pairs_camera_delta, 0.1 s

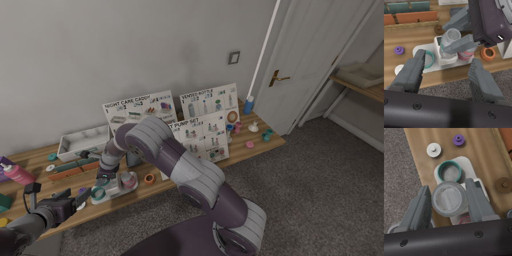R -408 220 671, -57 65 50, -20 -70 68, 49. L -410 232 542, -3 -10 99, 100 -3 2, 64. Base. Camera 803, 0 -70 -71

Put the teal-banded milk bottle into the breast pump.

R: position x=-24 y=+8 z=-1 rotation rx=+0.1 ry=+0.0 rz=+0.0 grip=-7 | L: position x=+0 y=+0 z=+0 rotation rx=+0.1 ry=+0.1 rz=+0.1 | base forward=+0 left=+0 turn_left=+0.0
